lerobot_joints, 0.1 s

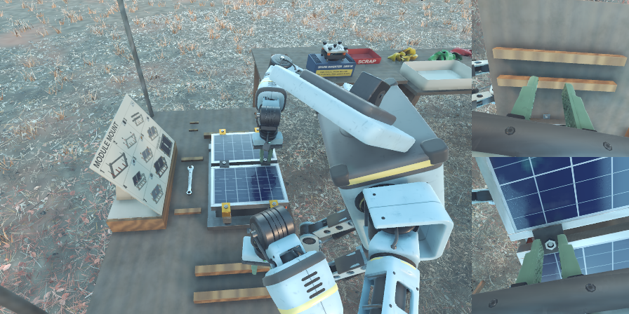R joints 135 42 -101 133 99 -82 -10, 362 -149 931, 0 0 -100, 99 16 0, 21. L joints 100 73 -51 132 100 -109 -31, 365 331 989, 1 0 -100, 100 1 1, 34. Torso joints 379. Base. Camera 405 607 1643, 8 -72 -69, -99 -10 0
{"right_j1.pos": 135.4, "right_j2.pos": 42.0, "right_j3.pos": -101.3, "right_j4.pos": 132.9, "right_j5.pos": 98.7, "right_j6.pos": -81.6, "right_j7.pos": -10.4, "right_grip.pos": 19, "left_j1.pos": 100.3, "left_j2.pos": 72.9, "left_j3.pos": -50.6, "left_j4.pos": 132.0, "left_j5.pos": 100.1, "left_j6.pos": -108.9, "left_j7.pos": -30.9, "left_grip.pos": 31, "t1.pos": 378.8, "forward.pos": 0.0, "left.pos": 0.0, "turn_left.pos": 0.0}

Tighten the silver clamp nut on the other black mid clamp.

{"right_j1.pos": 135.9, "right_j2.pos": 41.8, "right_j3.pos": -102.0, "right_j4.pos": 132.5, "right_j5.pos": 99.2, "right_j6.pos": -81.1, "right_j7.pos": -1.0, "right_grip.pos": 6, "left_j1.pos": 100.4, "left_j2.pos": 72.9, "left_j3.pos": -50.5, "left_j4.pos": 132.0, "left_j5.pos": 100.2, "left_j6.pos": -109.0, "left_j7.pos": -30.8, "left_grip.pos": 31, "t1.pos": 378.4, "forward.pos": 0.1, "left.pos": -0.1, "turn_left.pos": 0.0}
